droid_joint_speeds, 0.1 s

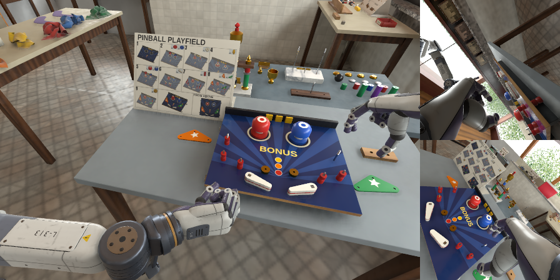R joints 55 116 -48 128 99 -52 14, 382 -436 1007, 0 0 -100, 99 10 0, 67, tips 15 5 125, 24 88 126, 6 88 125, -10 40 66, -21 39 60. L joints 69 34 -104 137 -22 -36 1, 370 -105 926, 82 -54 -17, 55 83 0, 17, tips 15 -25 125, 15 -69 126, 7 -44 74, -10 -40 66, -22 -39 60. Torso joints 614. Base. Head -13 44. Camera 130 -18 1329, 70 -16 -70, -22 -98 0

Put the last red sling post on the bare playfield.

[0.01, 0.01, -0.01, 0.00, 0.00, 0.01, -0.01, 0.29, 0.000, 0.000, 0.000, 0.000, 0.000, 0.000, 0.000, 0.000, 0.000, 0.000, 0.000, 0.000, 0.000, 0.000, 0.000, -0.45, -0.04, 0.09, -0.42, -0.42, 0.32, 0.06, 0.82, 0.000, 0.000, 0.000, 0.000, 0.000, 0.000, 0.000, 0.000, 0.000, 0.000, 0.000, 0.000, 0.000, 0.000, 0.000, 0.001, 0.000, 0.000, 0.00, 0.00, 0.00]
